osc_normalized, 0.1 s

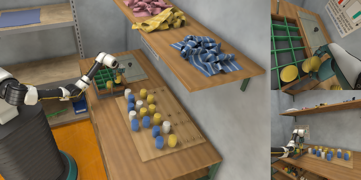R 680 -315 128, 0 0 -100, 98 18 0, 44, tips 15 16 125, 24 76 125, 6 74 125, -10 43 56, -22 41 51. Base. Camera -306 -1186 1116, 62 44 -65, 59 -81 0

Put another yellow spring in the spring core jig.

[-0.004, 0.001, -0.028, -0.010, -0.007, 0.000, 0.38, 0.000, 0.000, 0.000, 0.000, 0.000, 0.000, 0.000, 0.000, 0.000, 0.000, 0.000, 0.000, 0.000, 0.000, 0.000, 0.000, 0.000, 0.000]
